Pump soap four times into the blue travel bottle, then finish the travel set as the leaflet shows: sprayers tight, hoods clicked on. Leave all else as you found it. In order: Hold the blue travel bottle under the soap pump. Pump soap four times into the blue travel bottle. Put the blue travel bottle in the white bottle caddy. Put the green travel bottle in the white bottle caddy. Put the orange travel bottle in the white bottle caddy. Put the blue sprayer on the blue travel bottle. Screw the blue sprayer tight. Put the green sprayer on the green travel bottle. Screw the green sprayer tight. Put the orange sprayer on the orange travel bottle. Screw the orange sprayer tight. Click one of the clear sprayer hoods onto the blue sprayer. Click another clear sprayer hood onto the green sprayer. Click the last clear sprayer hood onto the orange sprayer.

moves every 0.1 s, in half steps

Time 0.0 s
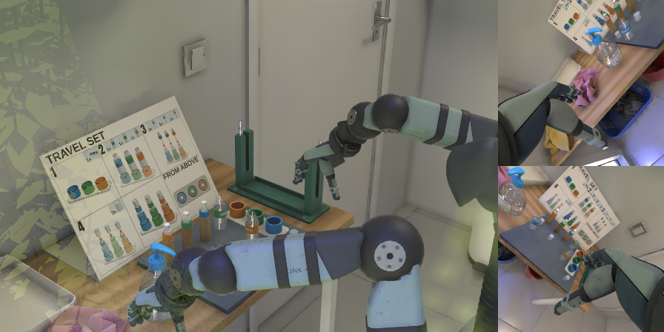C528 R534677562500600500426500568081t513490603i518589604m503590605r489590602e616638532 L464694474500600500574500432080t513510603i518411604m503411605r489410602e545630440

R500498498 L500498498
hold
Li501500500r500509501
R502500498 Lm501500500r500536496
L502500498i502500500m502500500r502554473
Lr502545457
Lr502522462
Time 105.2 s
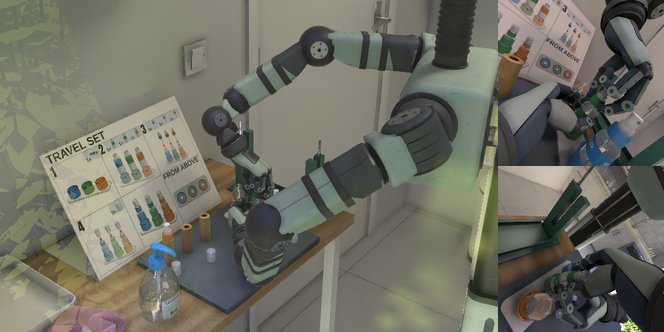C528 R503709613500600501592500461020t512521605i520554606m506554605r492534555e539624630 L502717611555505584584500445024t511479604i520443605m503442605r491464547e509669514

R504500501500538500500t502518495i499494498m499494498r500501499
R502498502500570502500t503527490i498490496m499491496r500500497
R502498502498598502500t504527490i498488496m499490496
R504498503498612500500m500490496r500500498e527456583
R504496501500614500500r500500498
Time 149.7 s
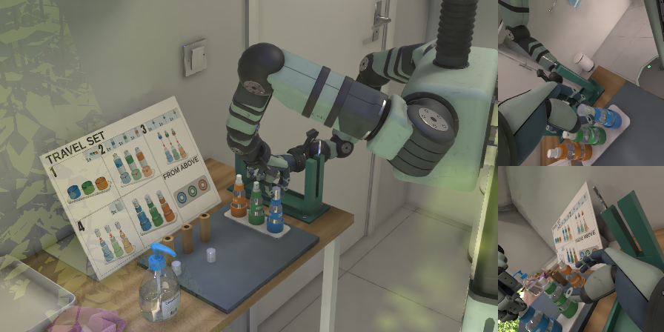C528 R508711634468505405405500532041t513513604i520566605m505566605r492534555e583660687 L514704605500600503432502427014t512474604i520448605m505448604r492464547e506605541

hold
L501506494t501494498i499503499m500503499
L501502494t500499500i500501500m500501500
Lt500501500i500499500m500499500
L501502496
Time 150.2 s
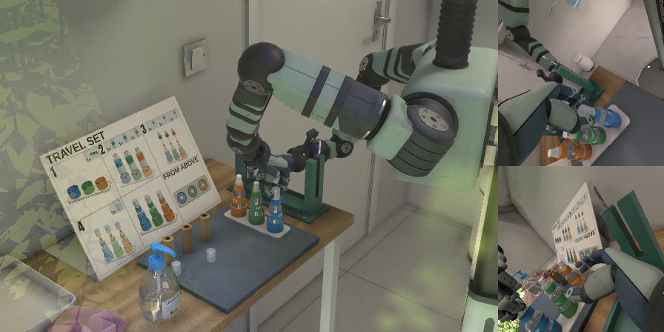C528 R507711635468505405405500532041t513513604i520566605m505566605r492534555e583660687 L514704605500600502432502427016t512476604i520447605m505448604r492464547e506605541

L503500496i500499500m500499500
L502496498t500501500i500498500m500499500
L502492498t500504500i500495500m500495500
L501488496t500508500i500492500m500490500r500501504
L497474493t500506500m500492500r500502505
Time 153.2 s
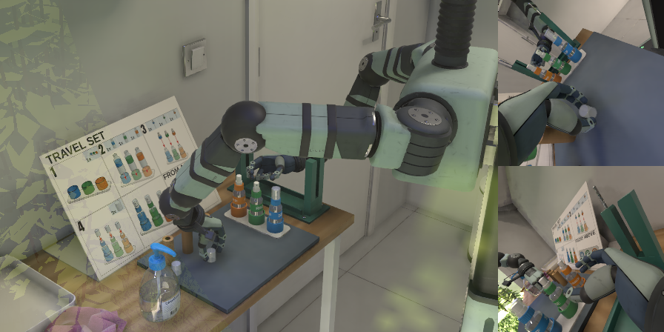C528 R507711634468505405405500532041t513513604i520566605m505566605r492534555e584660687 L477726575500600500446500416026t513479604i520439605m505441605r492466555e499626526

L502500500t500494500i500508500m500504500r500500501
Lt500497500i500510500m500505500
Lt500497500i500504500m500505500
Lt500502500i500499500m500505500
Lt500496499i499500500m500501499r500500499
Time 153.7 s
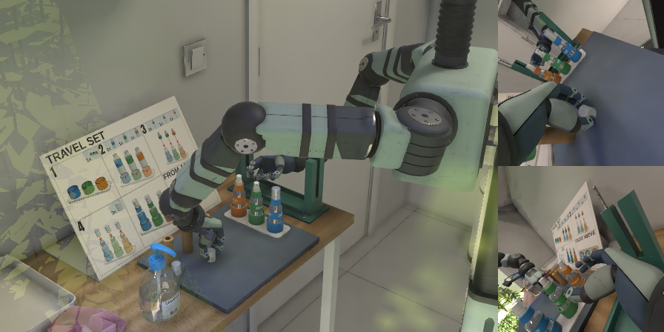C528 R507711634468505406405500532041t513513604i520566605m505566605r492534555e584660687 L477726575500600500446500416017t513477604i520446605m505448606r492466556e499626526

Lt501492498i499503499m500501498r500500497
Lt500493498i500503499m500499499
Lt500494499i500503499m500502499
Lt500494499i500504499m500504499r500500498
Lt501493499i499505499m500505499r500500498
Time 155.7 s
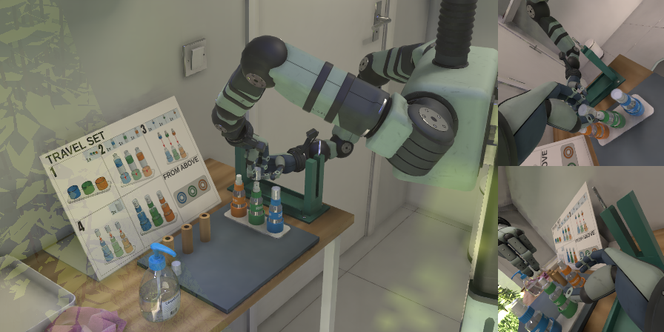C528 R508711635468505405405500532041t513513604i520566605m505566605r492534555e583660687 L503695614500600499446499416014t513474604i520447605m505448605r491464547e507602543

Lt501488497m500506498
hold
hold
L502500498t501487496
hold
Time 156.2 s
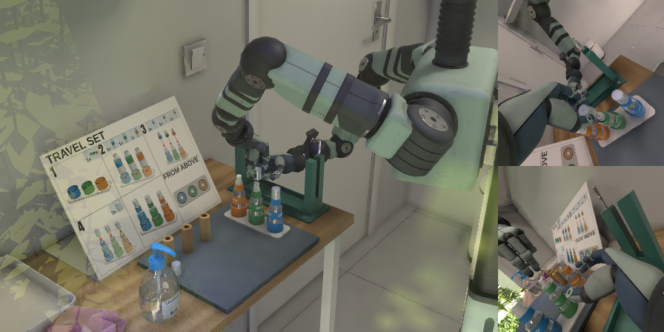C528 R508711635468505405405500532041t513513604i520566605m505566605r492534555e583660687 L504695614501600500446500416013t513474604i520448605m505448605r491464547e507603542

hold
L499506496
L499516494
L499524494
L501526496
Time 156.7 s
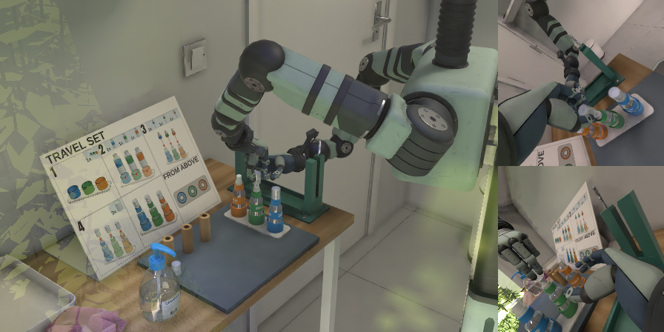C528 R508711635468505406405500532041t513513604i520566605m505566605r492534555e584660687 L503698613501600500446500416014t513474604i520447605m505448605r491464547e506605543

L502526498
L502524498
L503522496
L501518496
L501514496
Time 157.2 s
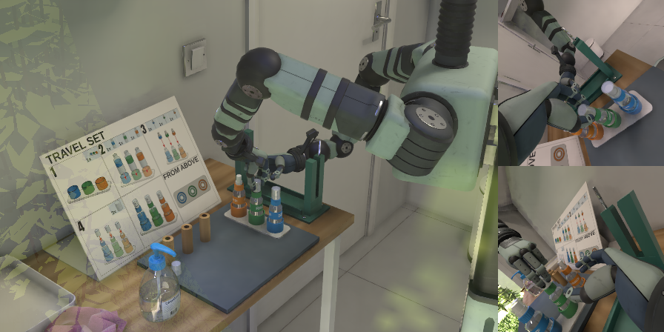C528 R508711635468505406405500532041t513513604i520566605m505566605r492534555e584660687 L503704613501600501446501416014t513474604i520447605m505448605r491464547e505608544

hold
hold
hold
L501504494t501493498i500503499m500503499
L503500494t500499500i500500501m500501500
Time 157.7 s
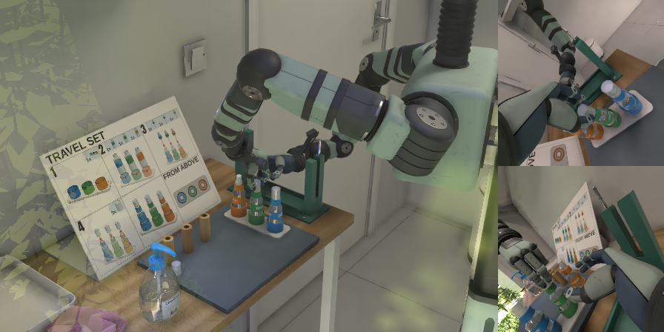C528 R508711635468505405405500532041t513513604i520566605m505566605r492534555e583660686 L503704613500600501446501416014t513475604i520448605m505448605r491464547e505609544

L501500496t500501500i500499500m500499500
L501500496
L503498496t500501500i500499500m500499500
L503496496i500498500m500498500e497504493
L503494496t500505500i500495500m500494500
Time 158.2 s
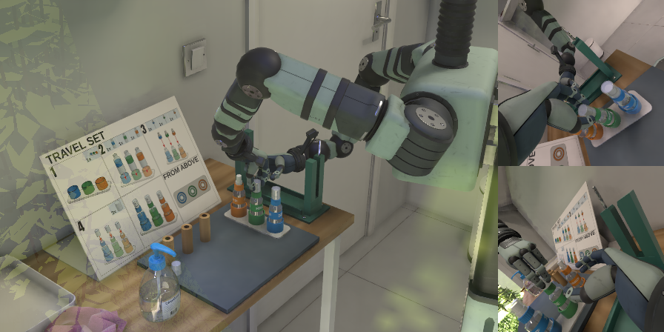C528 R507711635468505405405500532041t513513604i520566605m505566605r492534555e583660687 L503704613500600500446500416018t513477604i520445605m505446605r491464547e505608544

L501488496t500508500i500492500m500491500r500501504
L499474494500494500500t500507500
L496462487500486502500t500504500m500496500r500501504
L481462465500464502500t500501500r501501504
L465470438500444500500r501501504
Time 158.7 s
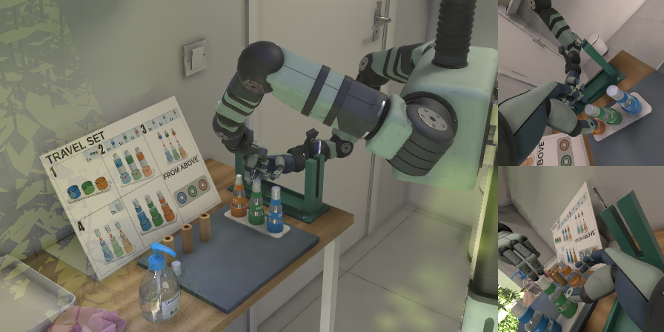C528 R508711635468505405405500532041t513513604i520566605m505566605r492534555e584660687 L501697610500600500457500410034t513484604i520438606m505437605r491465552e506603538

L454482422500430500500
L450490419500426500500
L448496421500426500500r500500501
L447500423500428500500
L445504425500426502500e507500442
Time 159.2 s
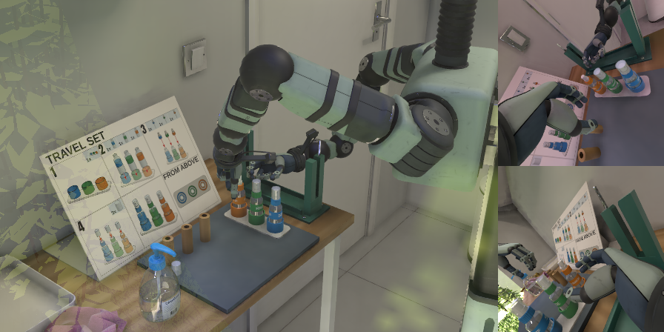C528 R507711634468505405405500532041t513513604i520566605m505566605r492534555e583660687 L488695590501600500520500402034t513484604i520437606m505437605r492466555e508598517

L445506427498426502500e505504454
L443510426498426500500e505502468
L440514428500426500500
L440520432500426502500
L439526436500426502500
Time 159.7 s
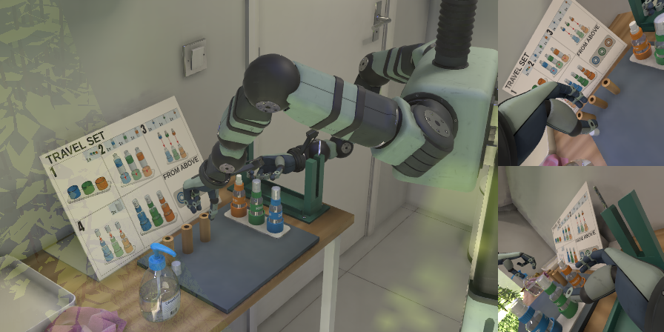C528 R507711634468505405405500532041t513513604i520566605m505566605r492534555e583660687 L472698572501600500577500436034t513484604i520437606m505437605r492466555e509599510

L440534442498428502500
L441544450498426502500
L452558472500428502500
L465566492500432502500
L481558505500446500500
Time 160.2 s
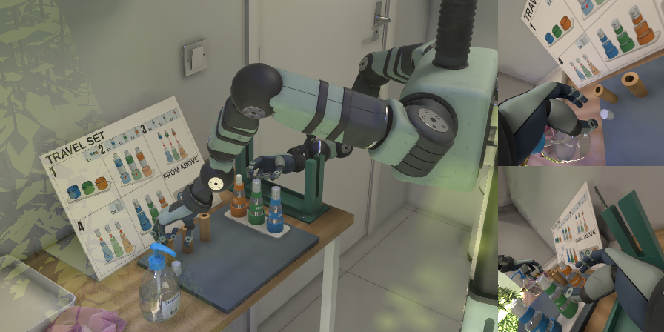C528 R507711634468505406405500532041t513513604i520566605m505566605r492534555e584660687 L458711562500600500600500495034t513484604i520437606m505437605r492466555e503608523

L496542510500462500500
L503522507500480502500
L504508503
L502502498
L502500498500500500500
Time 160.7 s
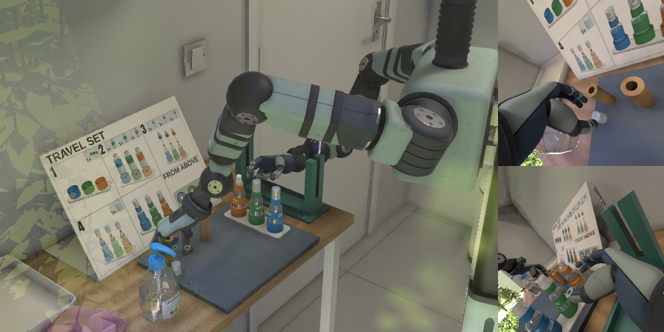C528 R508711634468505406405500532041t513513604i520566605m505566605r492534555e584660687 L458717563500600500599500513034t513484604i520437606m505437605r492466555e501614531

hold
hold
hold
L505506497
L509516497
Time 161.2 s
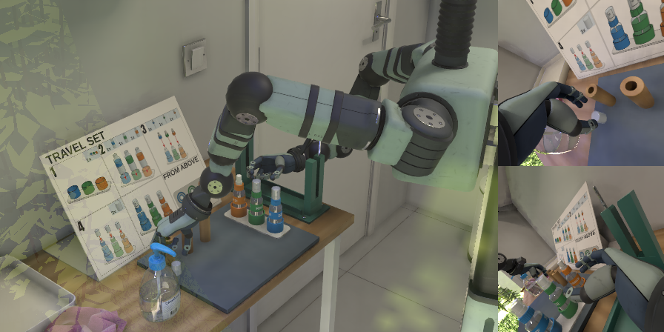C528 R507711635468505406405500532041t513513604i520566605m505566605r492534555e584660687 L458718563500600500599500513034t513484604i520437606m505437605r492466555e501615531

L509528497e494528501
L504532499t500498500i500502500m500502500
L503532496t500496500
L502524498t500492499i499505499m500504499r500500498
L502512498t500498500i500503500m500502500r499500500
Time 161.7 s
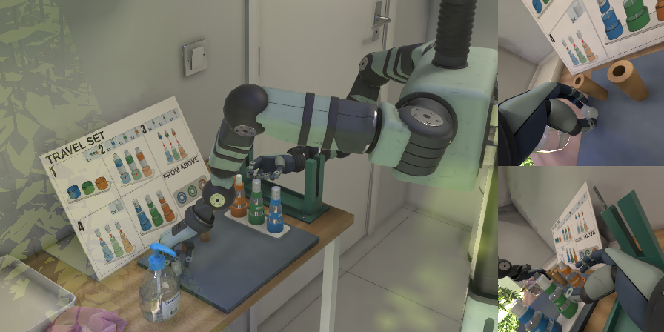C528 R507711634468505406405500532041t513513604i520566605m505566605r492534555e584660687 L459725563500600500599500513028t513480604i520440605m505440605r492466555e500621532

L504506499t500497500i500506500m500505500
Lt500498500m500507500r500500501
Lt500497500i500505500m500505500
L500498498t500496500i500505500m500505500
Lm500504500
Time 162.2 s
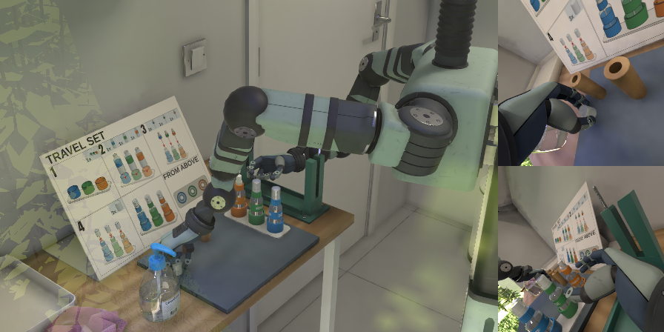C528 R507711634468505405405500532041t513513604i520566605m505566605r492534555e584660687 L459726563500600500599500513017t513477604i520447605m505446605r492466555e500621532

Lt500499500i500501500m500501500
Lt500493498i499503499m500502499r500500499
Lt501488496i499505498m500504498r500500497
Lt501487496i499506498m499505497
Lt501487496i499508497m499507497
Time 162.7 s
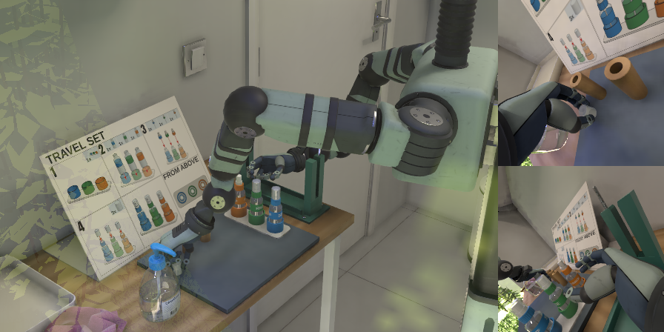C528 R507711635468505405405500532041t513513604i520566605m505566605r492534555e584660687 L459726563500600500599500513014t513474604i520448605m505448605r492466553e500621532

Lr500500498
L502494498r500500498
L501476496500502500500i499507498r500500498
L501452494500504500500
L509422497500510500500r500500498
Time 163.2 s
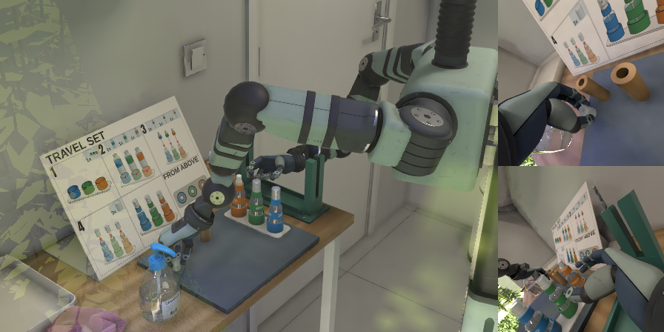C528 R507711635468505405405500532041t513513604i520566605m505566605r492534555e584660687 L459722563500600500599500511013t513475604i520449605m505448604r492466550e500617530

L519398507500518500500
L537398536500522500500
L552414567500522500500r500499498
L561434591500522500500
L561448601500522498500
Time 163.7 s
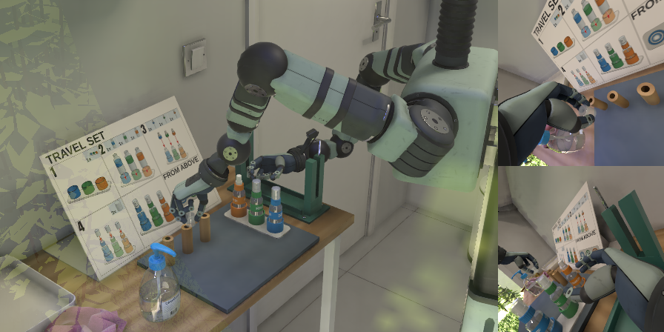C528 R508711634468505405405500532041t513513604i520566605m505566605r492534555e584660687 L468699575499600500600501493013t513475604i520449605m505448604r492465548e507600531

L562462607500522498500e520480564
L564470607500522500500r500499499e521490572
L564478609502522500500e522496576
L562484611502522500500e526502579
L560496609500522500500e526512579
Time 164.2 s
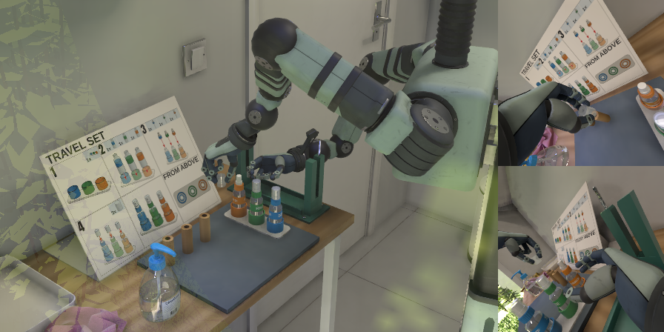C528 R508711635468505405405500532041t513513604i520566605m505566605r492534555e583660687 L484692603500600500596500474013t513475604i520449605m505449604r492464547e513596549

L557506604500520500500
L544514580502516500500
L528516551502512500500
L513512522
hold
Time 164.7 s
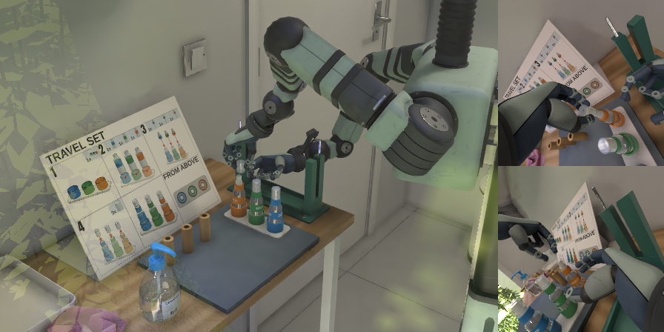C528 R508711635468505405405500532041t513513604i520566605m505566605r492534555e583660687 L494695622500600500592500462013t513475604i520449605m505449604r492464547e518600563

L500500498
hold
hold
hold
L498506498500500502500
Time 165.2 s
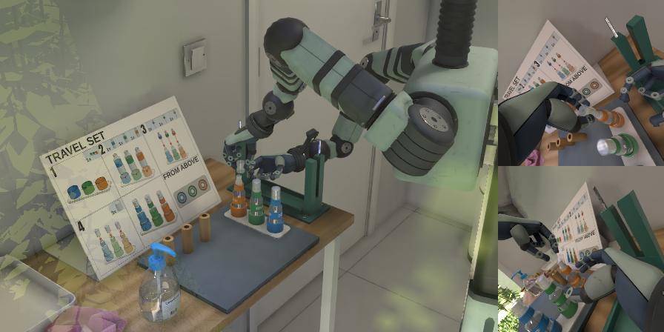C528 R508711635468505405405500532041t513513604i520566605m505566605r492534555e583660687 L494695622500600500592500462013t513475604i520449605m505449604r492464547e518600563

L496516497499500504500
L498524498
L500526498
L500526498
L500526498
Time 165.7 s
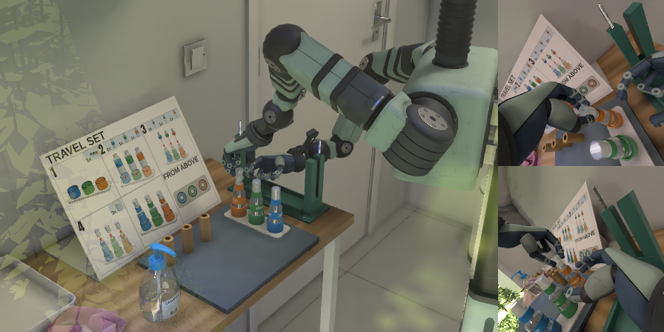C528 R507711635468505406405500532041t513513604i520566605m505566605r492534555e583660687 L493701622498600500592502462013t513475604i520449605m505448605r492464547e517605566

L502524498
L503522496
L501514496
L501512496
hold
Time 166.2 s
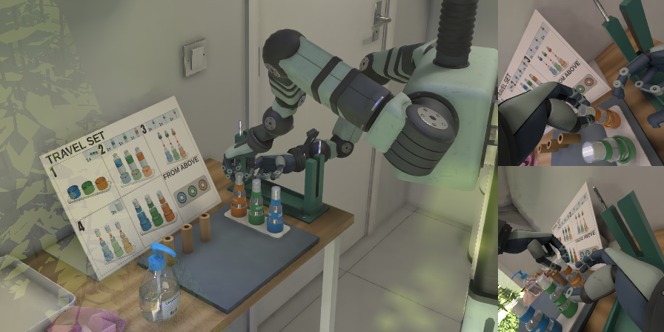C528 R508711635468505406405500532041t513513604i520566605m505566605r492534555e583660686 L493704622498600500592502462013t513475604i520449605m504449604r492464547e517607567

hold
hold
R502482500t500496500i500504500m500504500 L503504494t500493498i499504499m500503499
R505462505t500493500i500507500m500507500 L503500494t500499500i500500501m500500501
R516436517t500491500i500509500m500509500 L503498496t500501500i500499500m500499500
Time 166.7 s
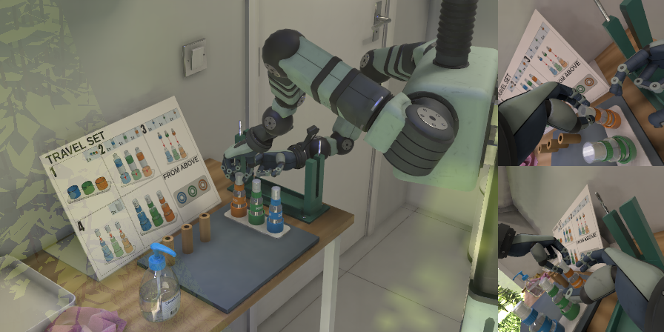C528 R508707635468505406405500532047t513510604i520569605m505569605r492534555e584657688 L493704622498600500592502462015t513476604i520449605m504448604r492464547e517607567

R526420526 L503498496
R537408538 Li500499499m500499499
R543408545 L503496496t500501500i500498500m500499500
R549410550502498500500e595436527 L503492496t500505500i500494500m500494500
R548414552 L501488496t500509500i500490500m500490501r500501504
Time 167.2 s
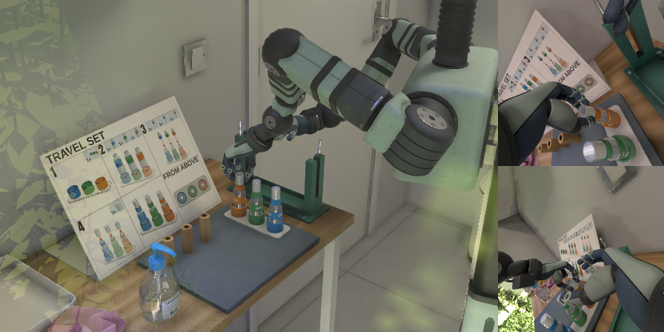C528 R517686646467505406405500533059t513504604i520575605m505575605r492534555e602638697 L493704622498600500592502462020t512478604i521445605m504446604r492464547e517606567

R550420552 L501476496t500507500r500502506
R548430552 L499462494t500500501i499498500m501499500r500502507
R538454540 L492446474t500501500i499498500m501499500
R526476528 L483436451t500504500i500496500m501496500r500500503
R514490512 L471438427t500509500i500491500m500491500
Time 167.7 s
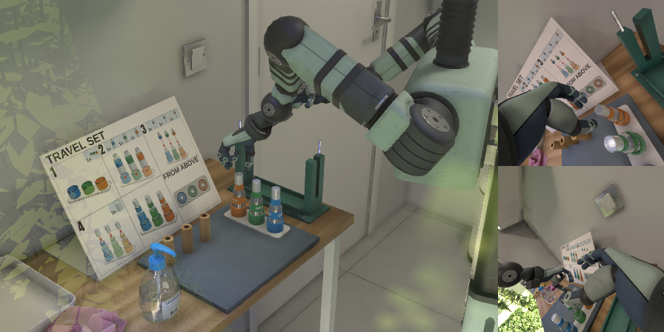C528 R527671658468505405405500532059t513504604i520575605m505575605r492534555e625634697 L491693618498600500592502462034t512484604i520437605m505438605r492466554e517598560

R506496503 L465450414t500511500i500489500m500489500e480460410
R502498498 L464464407t500510500i500490500m500490500r500500501
L467476412
L478492434
L486504457
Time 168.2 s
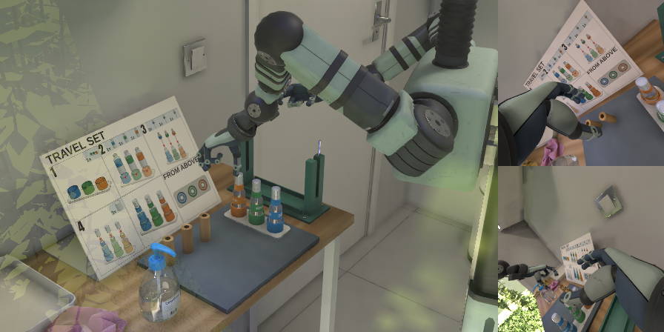C528 R528671658468505405405500532059t513504604i520575605m505575605r492534555e627634697 L483685597498600500592502461059t512497604i520425605m506425605r492466555e513590538

L493506481
L497502491
hold
hold
hold
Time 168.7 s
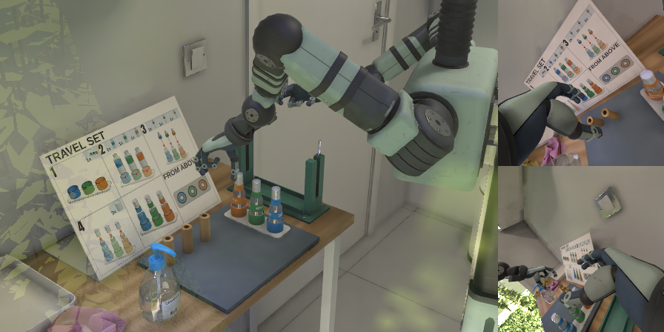C528 R528671659468505405405500532059t513504604i520575605m505575605r492534555e627634697 L482686594498600500592502461060t512497604i520425605m506425605r492466555e513591536

hold
hold
hold
hold
hold
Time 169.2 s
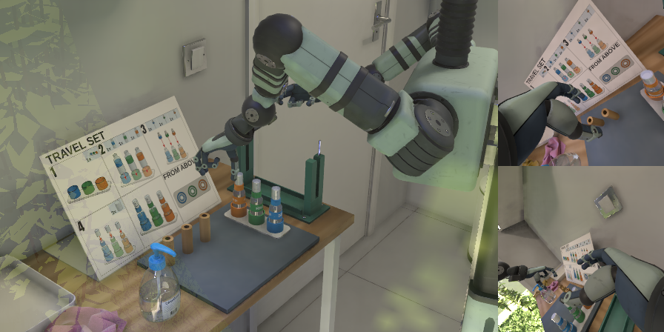C528 R528671659468505405405500532059t513504604i520575605m505575605r492534555e627634697 L482686594498600500592502462060t512497604i520425605m506425605r492466555e513591536

hold
hold
hold
hold
hold
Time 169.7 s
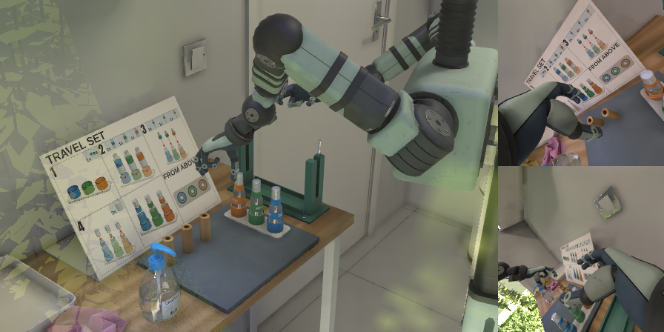C528 R528671659468505405405500532059t513504604i520575605m505575605r492534555e627634697 L482686594498600500592502462060t512497604i520425605m506425605r492466555e513591536

hold
L501500496
hold
hold
hold
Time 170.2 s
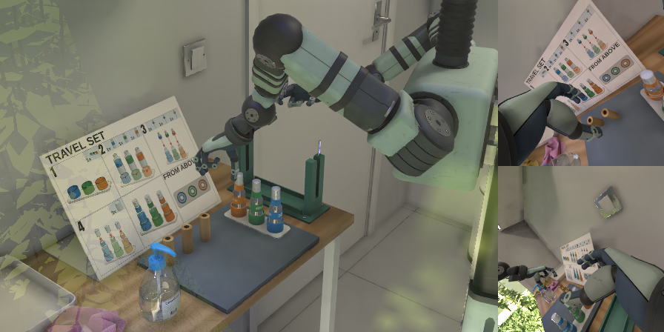C528 R528671659468505405405500532059t513504604i520575605m505575605r492534555e627634697 L482686594498600500592502462060t512497604i520425605m506425605r492466555e513591536

done
